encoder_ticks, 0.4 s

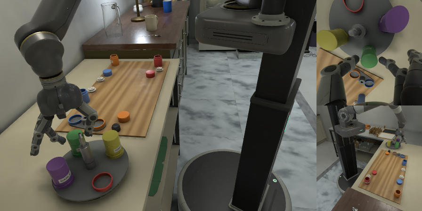R joints -39 63 36 83 -60 56 20, 348 560 103, 0 0 -100, 56 83 0, 55, tips 0 -41 175, 30 110 168, 0 38 177, -30 110 168. Torso joints 909. Base. Camera -182 800 533, 52 -64 -56, -81 -58 -8
1603,2770,2462,2996,1361,2689,2281,55,0,-41,175,30,110,168,0,38,177,-30,110,168,909,0,0,2048

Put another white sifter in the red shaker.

1623,2714,2478,3025,1381,2718,2260,55,0,-39,176,30,124,157,0,37,178,-30,124,158,909,0,0,2048
